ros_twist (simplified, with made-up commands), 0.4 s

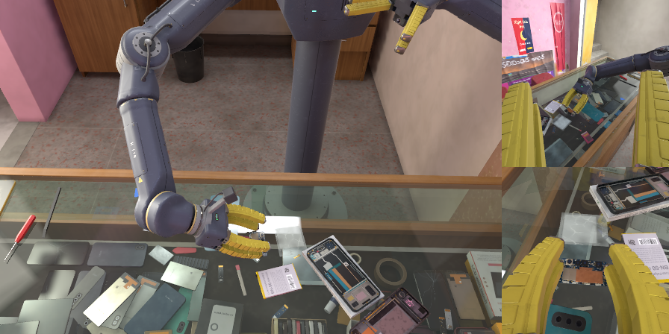R 680 -321 32, 5 85 -52, 100 -6 -1, 51. L 471 -66 412, 51 -86 -7, -84 -51 19, 110. Camera 1160 -427 798, -67 11 -74, 16 99 0

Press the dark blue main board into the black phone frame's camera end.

right_twist: {linear: {x: -0.001, y: 0.000, z: -0.015}, angular: {x: 0.00, y: 0.00, z: 0.00}}
right_gripper: {position: 0.050}
left_twist: {linear: {x: 0.000, y: 0.000, z: 0.000}, angular: {x: 0.00, y: 0.00, z: 0.00}}
left_gripper: {position: 0.110}
